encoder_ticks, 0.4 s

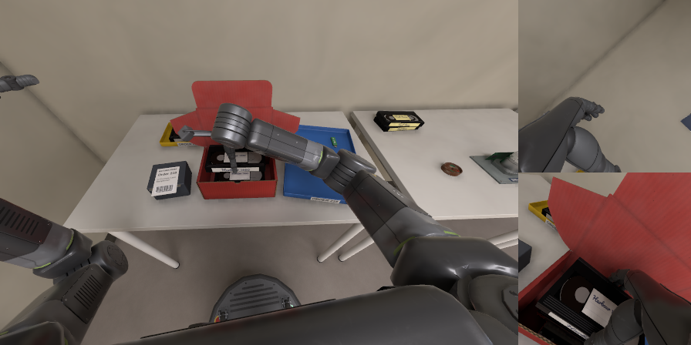R joints 66 12 -62 105 30 -109 72, 478 5 146, 0 0 -100, 100 -8 0, 96, tips 15 -2 126, 21 112 120, 4 111 123, -12 111 120, -28 105 101. L joints 37 20 27 135 23 -85 84, 466 379 423, 89 -45 -1, -45 -89 -5, 96, tips 15 12 123, 21 -106 124, 4 -106 125, -13 -107 122, -28 -104 102. Torso joints 314. Base. Head -9 49. Camera 81 -10 550, 62 -10 -78, -15 -99 1
2804,2183,1339,3242,2392,812,2863,96,15,-2,126,21,112,120,4,111,123,-12,111,120,-28,105,101,2474,2271,2357,3586,2306,1076,3006,96,15,12,123,21,-106,124,4,-106,125,-13,-107,122,-28,-104,102,314,0,0,2048,1948,2610

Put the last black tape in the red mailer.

2785,2209,1273,3210,2377,900,2892,83,14,37,125,21,92,125,5,91,125,-12,105,122,-28,106,101,2474,2271,2357,3587,2307,1076,3007,96,15,12,123,21,-106,124,4,-106,125,-13,-107,122,-28,-104,102,314,0,0,2048,1948,2609
